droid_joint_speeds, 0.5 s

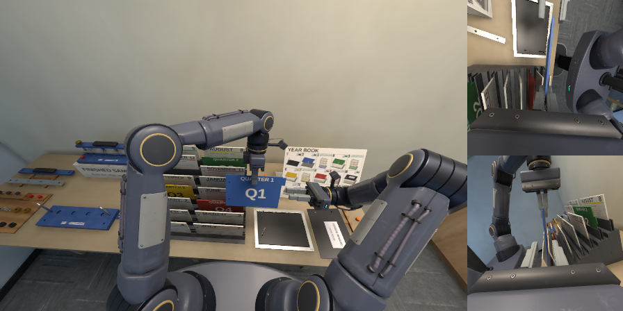R joints 21 39 -18 105 57 101 45, 388 -198 1071, 0 100 1, 94 0 -34, 28. L joints -27 46 16 71 -13 93 -42, 406 -54 1119, -34 0 -94, -94 0 34, 2. Torso joints 577. Base. Camera 55 3 1594, 71 4 -70, 5 -100 0

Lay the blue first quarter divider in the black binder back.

[-0.11, -0.01, 0.06, 0.15, 0.10, -0.17, -0.03, 0.74, 0.00, 0.00, 0.00, 0.00, 0.00, 0.00, 0.00, 1.00, 0.000, 0.000, 0.000, 0.000]
